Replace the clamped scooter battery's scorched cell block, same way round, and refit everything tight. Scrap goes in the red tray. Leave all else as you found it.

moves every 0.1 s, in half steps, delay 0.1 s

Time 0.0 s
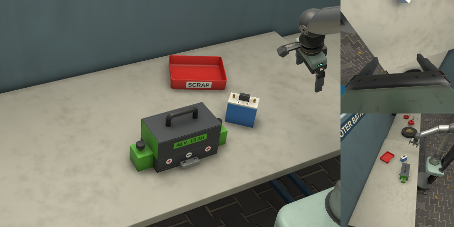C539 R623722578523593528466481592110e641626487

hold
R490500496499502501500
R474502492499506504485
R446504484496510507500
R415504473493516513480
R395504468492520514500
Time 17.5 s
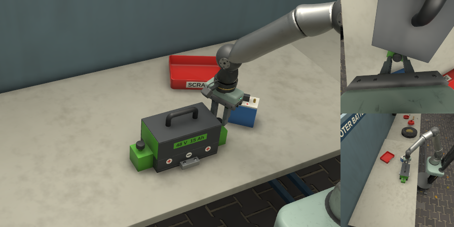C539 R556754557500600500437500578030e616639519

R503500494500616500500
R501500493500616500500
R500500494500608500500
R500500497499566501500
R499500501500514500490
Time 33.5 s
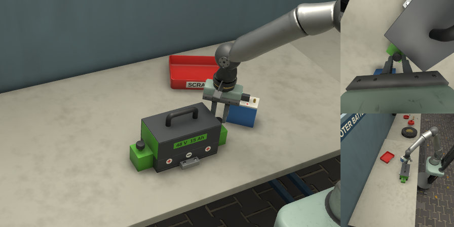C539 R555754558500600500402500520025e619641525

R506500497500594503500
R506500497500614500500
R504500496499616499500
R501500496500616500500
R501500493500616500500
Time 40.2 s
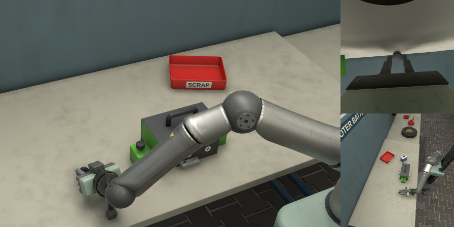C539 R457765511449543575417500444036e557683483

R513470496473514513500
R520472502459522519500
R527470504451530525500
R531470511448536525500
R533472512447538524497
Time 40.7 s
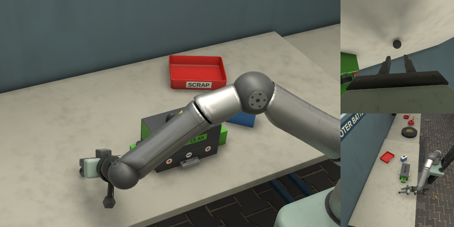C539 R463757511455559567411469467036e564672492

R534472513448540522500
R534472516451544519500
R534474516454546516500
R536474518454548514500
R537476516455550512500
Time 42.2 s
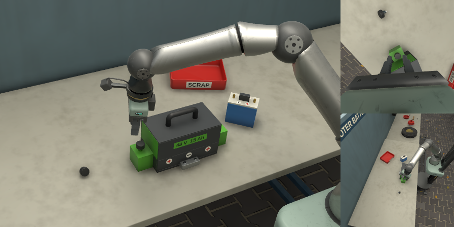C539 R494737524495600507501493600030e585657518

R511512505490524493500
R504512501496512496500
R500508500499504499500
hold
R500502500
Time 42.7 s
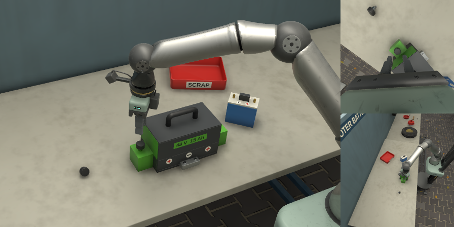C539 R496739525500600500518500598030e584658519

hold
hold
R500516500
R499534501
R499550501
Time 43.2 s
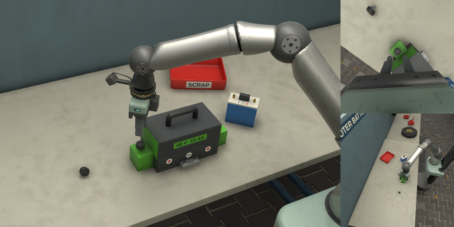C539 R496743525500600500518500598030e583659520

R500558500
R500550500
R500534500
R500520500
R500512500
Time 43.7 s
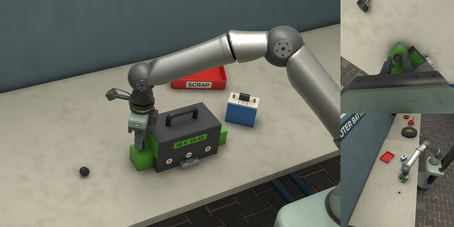C539 R496754525500600500517500598030e581663521

R500508500
hold
hold
hold
R500498497500452500470e503510520
R500498497500402500500
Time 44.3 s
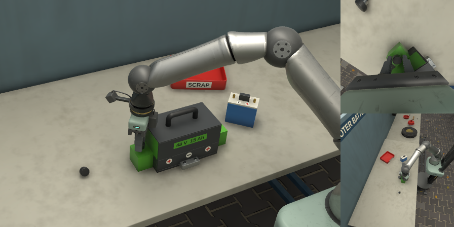C539 R496755525500600500512500599030e581664523

R500500497500386500500
R500500497500384500500
R500500497500384500500
R500500497500394500500
R500500497500434500500
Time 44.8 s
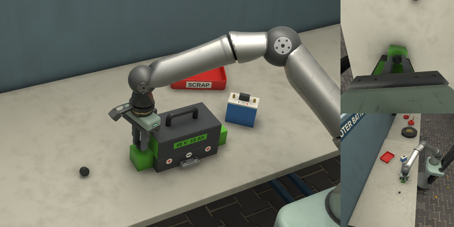C539 R496755525500600500418500558024e582668530

R500500497500484500510
R497500497500540500507
R497500500500582500500e495492485
R497500500500600500500
R497500503500602500500
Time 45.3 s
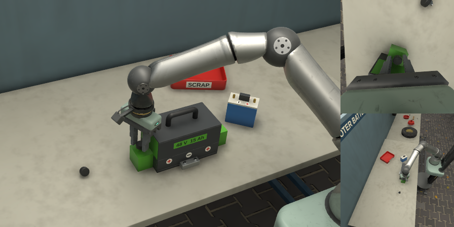C539 R496755525500600500433500575031e581667527

R496500501500600500500
R497500503499602501500
R499500504499602501500
R500500506500594500500
R499500504500558500500
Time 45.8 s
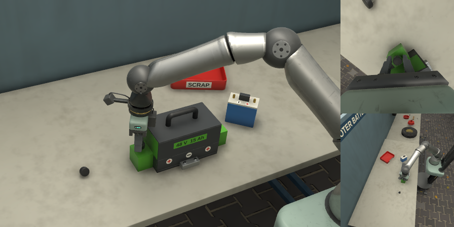C539 R495755526499600500524500597031e580664520

R500500500500510500490
R500500497500452500500
R500500494500406500494e505514530
R501500493500386500500
R501500493500384500500
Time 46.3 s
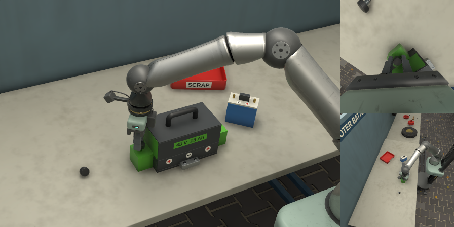C539 R495755525499600500493500600024e580666524

R503500494501384499500
R503500494501382499500
R504500496500384500500
R506500497500392500500e509518531
R504500499500432500500
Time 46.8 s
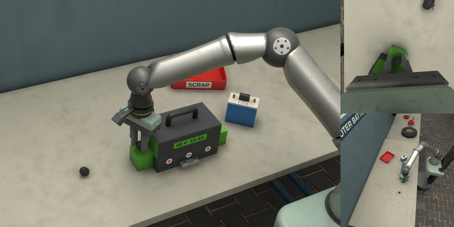C539 R496755524500600500407500538024e582670531

R501500499500486500510
R497500500500546500506
R496500501499594501500
R494500503499614501500
R496498504500616500500
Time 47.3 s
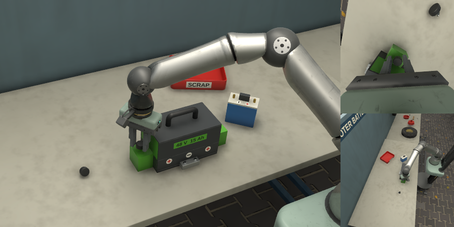C539 R495755524499600500422500562030e581668528

R497498506499616499500
R499500507500616500500e494490477
R500500506500616500500
R501500504500608500500
R500500503500566500500
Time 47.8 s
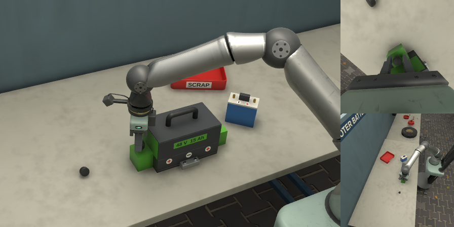C539 R495755525500600500521500598030e580664520

R500500500500516500490
R499500499500454500500
R499500496500406500500
R500500494500386500500
R501500493500382500500e506516534
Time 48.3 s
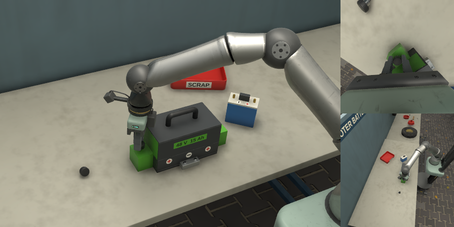C539 R495755525500600500493500600024e580665523

R503500494500382500495
R503500494500384500500
R504500496500384500500
R504500496500392500500
R503500497500434500500
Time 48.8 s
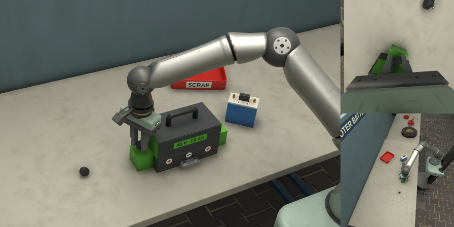C539 R496755524500600501407500537024e582669531

R501500499499486499510
R497500500499546499506
R494500500500594500500e494492483
R494500503500614500500
R497500506500616500500
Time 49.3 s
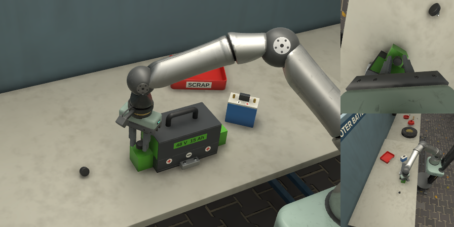C539 R495755524500600500422500562030e581668528

R497500506500616500500
R499500504499616501500
R500500506500616500500
R501500504500608500500
R500500503500566500500
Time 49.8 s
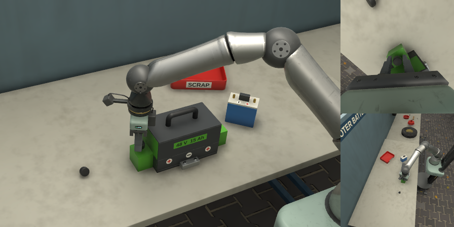C539 R495755525500600500521500598030e579664520

R500500503500514500490
R499500499500454500500
R500500494500406500500e506514528
R501500496500386500500
R501500496500384500500
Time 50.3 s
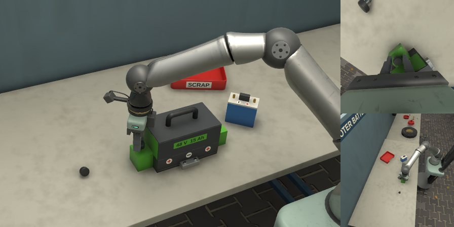C539 R495755525500600500492500600024e580666524

R503500494500384500500
R503500494500384500500
R504500496500384500494
R504500496500392500500e508518530
R503500497500434500500
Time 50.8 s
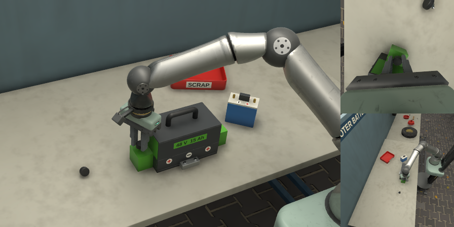C539 R496755524500600500407500538024e582670531

R501500499500478500500
hold
hold
R497500500500550500510
R496500501500600500506
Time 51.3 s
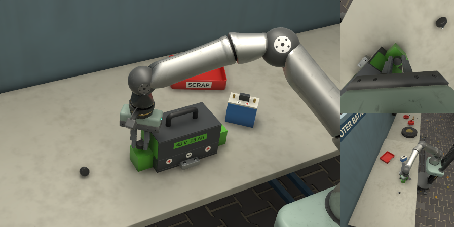C539 R496755524500600500403500524024e582670531

R496500501500614500500
R496498504500616500500
R496498507499616501500e494488477
R499500507499616501500e495490482
R500500506500616500500
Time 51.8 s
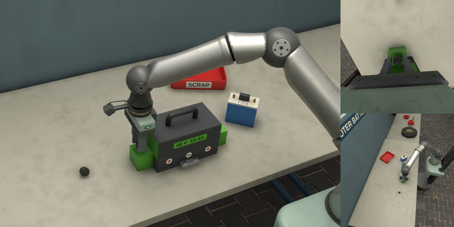C539 R495755525499600500478500597030e580665524

R501500504500608500500
R500500503500566500500
R500500503500514500490
R499502499500454500500
R500500494500406500500
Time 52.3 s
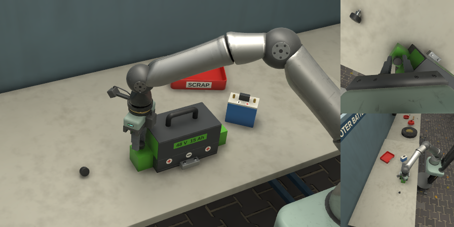C539 R495755526500600500533500595024e580664521

R501500493500386500500
R501500493500384500494
R503500494500384500500e506520534
R503500494500384500500
R504500496500384500500
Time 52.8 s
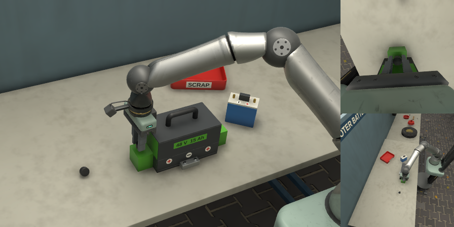C539 R495755524499600500432500573024e582668529

R506500497500392500500
R503500497500434500500
R501500499500486500510
R497500500500546500506
R496500501500594500500
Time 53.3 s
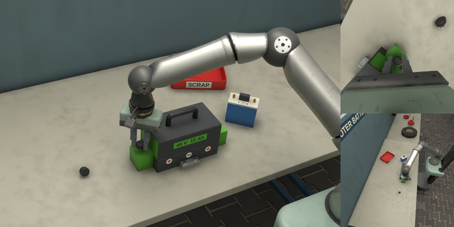C539 R496755524500600500404500527024e582669531

R494500503500614500500e491488478
R496500504500616500500
R497500506500616500500
R499500504500616500500
R500500506500616500500
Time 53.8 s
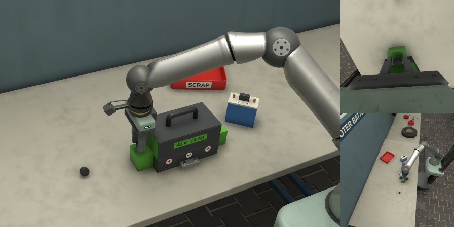C539 R495755525500600500478500597030e580665523

R500500506500608500500
R500498503500566500500
R500500500500514500490
R501502499500454500500
R500502494499406501500e506514531
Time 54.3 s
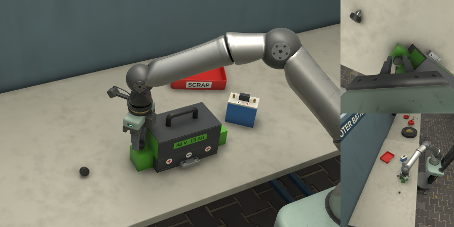C539 R495754526500600501533500594024e580664520

R500502494500386500500
R501502493500382500495
R503502494499382499500
R503502494500382500500
R504502496500382500500
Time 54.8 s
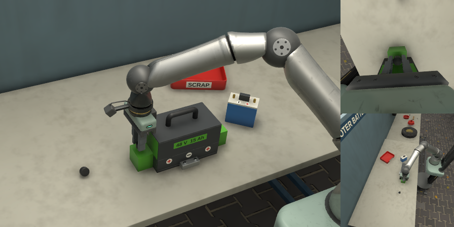C539 R495754524500600500433500574024e581668528

R504502496500392500500e508520532
R503502497500434500500
R501502499500484500510
R497502500500546500506
R496502501499594501500
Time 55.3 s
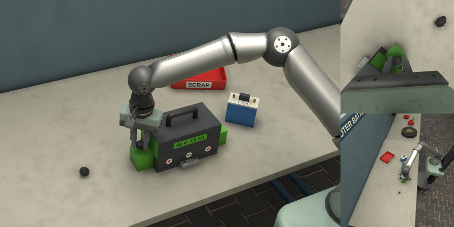C539 R496755524500600500404500526034e582670531

R494498503499612501500
R496498504499616499500
R496498504499616499500
R499500507500616500500e495488476
R500500506500616500500
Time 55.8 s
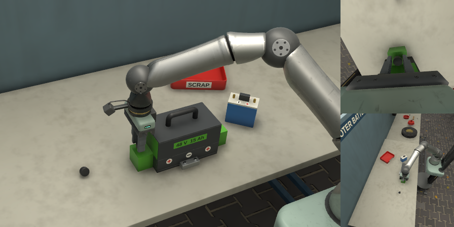C539 R495755525500600500478500597030e580665524

R500500506500608500500
R500498503500566500500
R501500501500514500490
R501502499500454500500
R500502494500406500500
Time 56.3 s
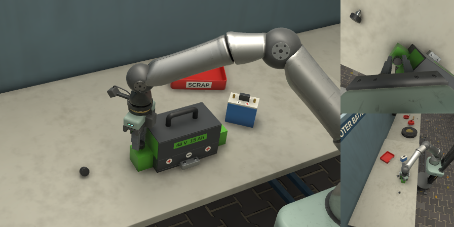C539 R495754526500600500533500594024e580664521

R501502493500386500500e506516531
R501502493500382500495
R503502494500382500500
R503502494500382500500
R504502496500382500500
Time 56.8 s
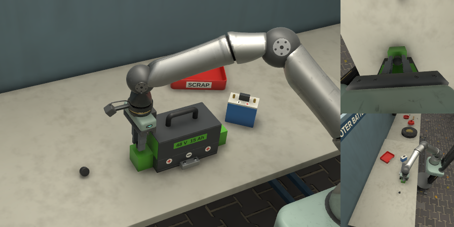C539 R495754524500600500432500574024e581668528

R506502497500392500500e509518531
R503502497500432500500
hold
hold
hold
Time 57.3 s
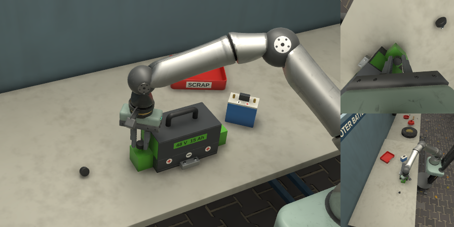C539 R496754524500600500402500519024e582670532

R497502500500550500510
R496502501500600500506
R494502503500614500500
R496498504500616500500
R497498506500616500500e494486477
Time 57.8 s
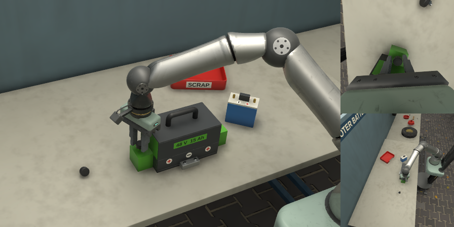C539 R495755524500600500438500578030e581667526

R499500504500616500500
R499500507500616500500
R500500506500608500500
R501500504500566500500
R500498500500514500490
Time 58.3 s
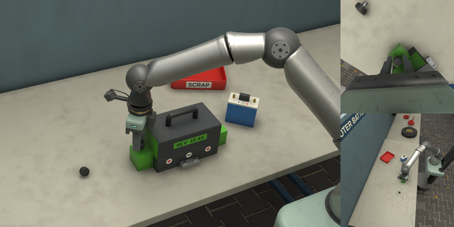C539 R495755526500600500536500593030e579663520

R500500497500454500500
R500500494500406500500
R500500494500386500500e508518532
R501500493500384500495
R503500494500384500500
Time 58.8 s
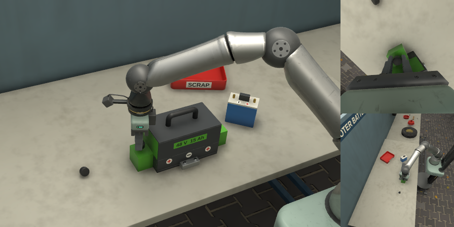C539 R495754525500600500470500596024e581667526

R503500494500384500500
R504500496500384500500
R504500496500392500500
R503500497500434500500
R501500499497484500510
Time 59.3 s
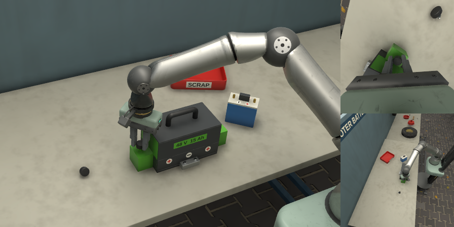C539 R496754524500600501403500523024e582670532

R497500500497546500506e497500497
R496502501500594500500
R494500503500614500500
R496498504500616500500
R497500506500616500500
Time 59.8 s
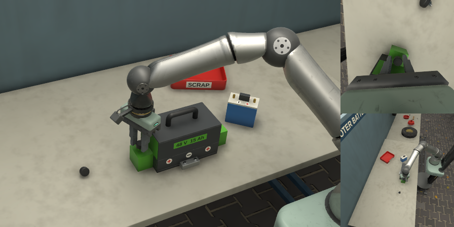C539 R495754524500600500438500578030e581667526

R499500504500616500500e494488477
R499500507500616500500
R502500507500608500500
R500500503500566500500
R500500500500514500490
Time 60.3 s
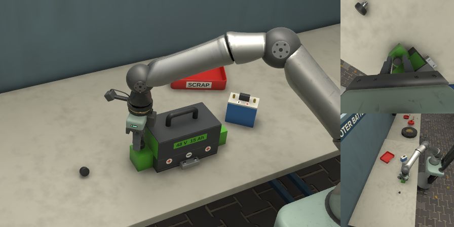C539 R495754526500600500536500593030e580664520

R500502500500454500500
R500500494500406500500
R501500493500386500500
R501500493500384500494
R503500494500384500500e508518532
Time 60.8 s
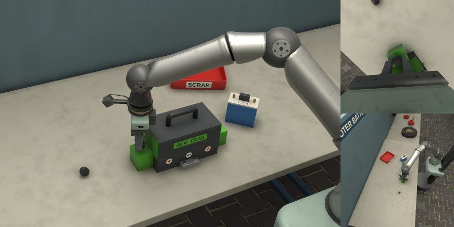C539 R495754525499600500471500596024e581666525

R504500496500384500500
R504500496500384500500
R506500497500392500500
R504500499500434500500
R501500499500484500510
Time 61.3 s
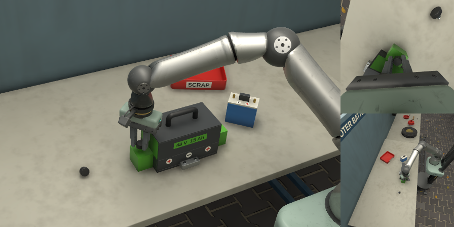C539 R496754524499600500403500523024e583670532

R497500500500546500506
R496500501500594500500e493490482
R494500503500614500500
R494500506500616500500
R496498504500616500500
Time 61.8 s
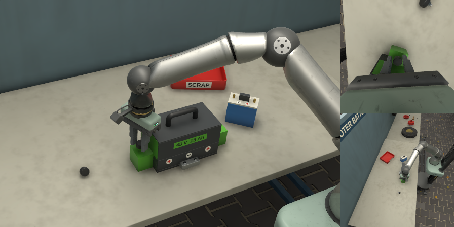C539 R495755524500600500438500578030e581667527

R500500506499616499500
R500500506500616500500
R500500506500608500500
R500498503500566500500e500494492
R501500501500514500490
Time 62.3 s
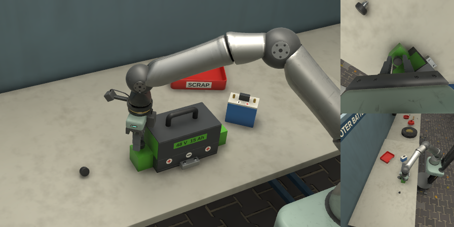C539 R495754526500600500536500593030e579664520

R501502499500454500500
R500500494500406500500
R501500493500386500500
R501500493500384500494
R503500494500384500500
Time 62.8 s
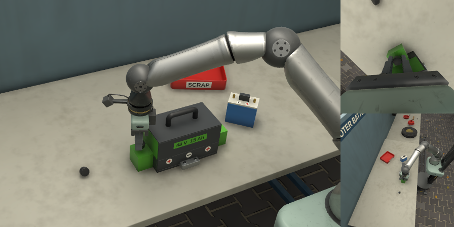C539 R495754525500600500471500596024e581666526

R503500494500384500500e509518531
R504500496500384500500
R504500496500392500500
R503500497500434500500
R501500499500478500500
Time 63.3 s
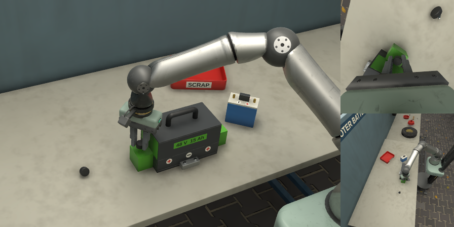C539 R496754524500600500403500523024e582670532

R500500500500496500500
hold
hold
R497500500500550500510
R496500501500600500506
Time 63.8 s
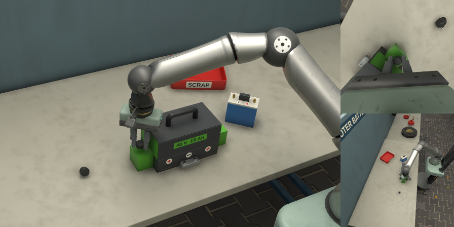C539 R496754524500600500406500534034e582669531

R494500503500616500500e495486476
R496500504500616500500
R497500506500616500500
R499500504500616500500
R500500506500616500500
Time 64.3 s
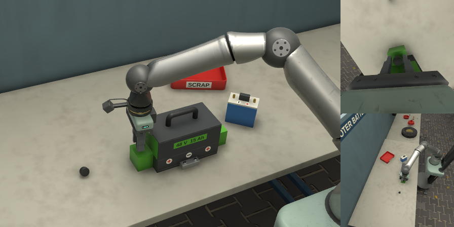C539 R495754525500600500489500599030e580665523

R500500506500608500500
R500500503500566500500
R499500501500514500490e501502504
R500500497500454500500
R500500494499406501500
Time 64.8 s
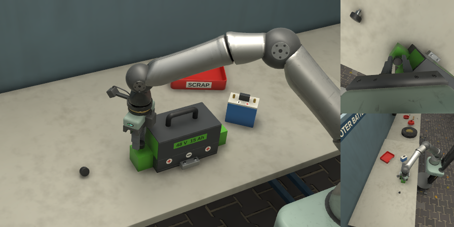C539 R495754526500600500525500597024e580664521

R501500493500386500500
R501500493500382500500
R503500494500382500495
R503500494500384500500e508518532
R504500496500384500500
